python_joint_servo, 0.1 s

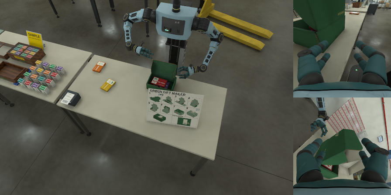R joints -40 59 6 125 142 -57 -70, 294 -141 1051, 10 99 -8, 55 1 83, 93, tips 19 -55 131, 19 54 131, -19 54 131, -19 -55 131. L joints -44 31 -3 104 120 -54 -31, 250 141 856, 38 -89 -24, -92 -39 0, 64, tips 18 40 131, 19 -41 131, -19 -40 131, -19 40 131. Torso joints 794. Base. Camera 1439 325 2190, -51 -24 -83, -36 93 -4
right.servo_j([-0.694, 1.029, 0.111, 2.177, 2.479, -0.994, -1.222])
right.gripper.move(0.093)
right.move_thumb(0.019, -0.055, 0.131)
right.move_index(0.019, 0.054, 0.131)
right.move_middle(-0.019, 0.054, 0.131)
right.move_ring(-0.019, -0.055, 0.131)
left.servo_j([-0.766, 0.539, -0.047, 1.819, 2.099, -0.942, -0.533])
left.gripper.move(0.064)
left.move_thumb(0.018, 0.040, 0.131)
left.move_index(0.019, -0.041, 0.131)
left.move_middle(-0.019, -0.040, 0.131)
left.move_ring(-0.019, 0.040, 0.131)
torso.move(0.794)
base.move(0.000, 0.000, 0.000)

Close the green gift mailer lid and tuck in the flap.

right.servo_j([-0.693, 0.984, 0.126, 2.197, 2.457, -1.041, -1.306])
right.move_middle(-0.019, 0.055, 0.131)
left.servo_j([-0.765, 0.543, -0.049, 1.823, 2.094, -0.937, -0.526])
left.gripper.move(0.065)
left.move_middle(-0.019, -0.041, 0.131)
left.move_ring(-0.019, 0.041, 0.131)
